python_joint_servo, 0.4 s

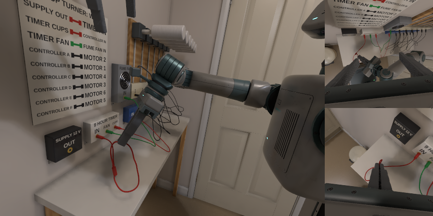R joints 95 6 -84 107 -111 83 67, 571 155 179, 40 29 -87, 58 -82 -1, 3. L joints -31 144 57 82 150 -77 41, 594 165 514, 18 -49 -85, 0 -87 50, 128. Torso joints 659. Base. Camera 336 510 403, 31 -92 -25, -93 -34 10
right.servo_j([1.650, 0.112, -1.458, 1.872, -1.929, 1.449, 1.164])
right.gripper.move(0.003)
left.servo_j([-0.545, 2.514, 1.003, 1.435, 2.615, -1.339, 0.712])
left.gripper.move(0.128)
torso.move(0.659)
base.move(0.000, 0.000, 0.000)

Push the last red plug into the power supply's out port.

right.servo_j([1.607, 0.047, -1.500, 1.716, -1.977, 1.427, 1.160])
right.gripper.move(0.000)
